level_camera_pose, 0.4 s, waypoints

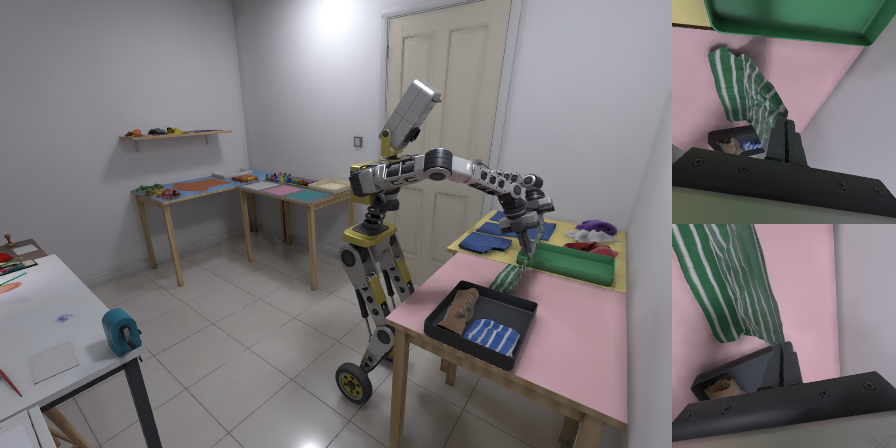R 649 474 1027, 32 91 -27, 70 -42 -58, 2. L 805 477 1214, -5 78 -62, 71 -41 -58, 2. Base. Camera 1429, -1 34 94, 100 2 0
R662619507532591473570458442002 L701619554495578438571459442002 B500500500

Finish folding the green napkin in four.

R677635495536588470568453444005 L716636542505579439568453444005
